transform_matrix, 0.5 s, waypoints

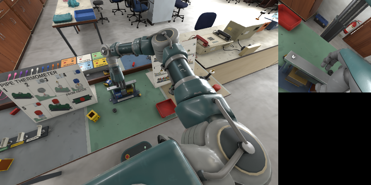R 518 -82 151, 0 0 -100, -100 5 0, 41, tips 15 19 125, 24 75 125, 6 75 126, -10 40 66, -22 39 60. Base. Head -24 57. Camera 119 -31 658, 49 -22 -84, -41 -91 0
matrix: -0.049 -0.999 0.001 0.518 -0.999 0.049 0.004 -0.082 -0.004 0.000 -1.000 0.151; gripper: 0.041; thumb: 0.015 0.019 0.125; index: 0.024 0.075 0.125; middle: 0.006 0.075 0.126; ring: -0.010 0.040 0.066; little: -0.022 0.039 0.060
base: 0.000 0.000 0.000
head: -0.420 1.000

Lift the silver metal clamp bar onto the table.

gripper: 0.028; thumb: 0.015 0.026 0.125; index: 0.024 0.070 0.125; middle: 0.006 0.069 0.126; ring: -0.010 0.041 0.066; little: -0.021 0.039 0.059
base: 0.000 0.001 0.000
